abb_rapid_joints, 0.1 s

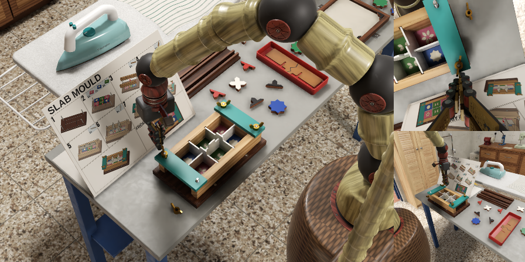R joints -19 19 33 86 1 42 35, 586 191 952, 0 1 -100, 30 95 1, 0. Torso joints 262. Base. Camera -155 816 2207, 43 -45 -78, -73 -69 0
MoveAbsJ [-18.5,18.5,32.9,86.4,1.2,41.7,35.0], vmax, fine, tool0;
g_MoveTo 0.0;
Set_torso [261.7];
Set_base [0.0,0.0,0.0];

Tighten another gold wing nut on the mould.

MoveAbsJ [-19.1,16.6,32.5,87.5,0.4,42.8,39.2], vmax, fine, tool0;
g_MoveTo 32.0;
Set_base [0.1,0.0,0.0];
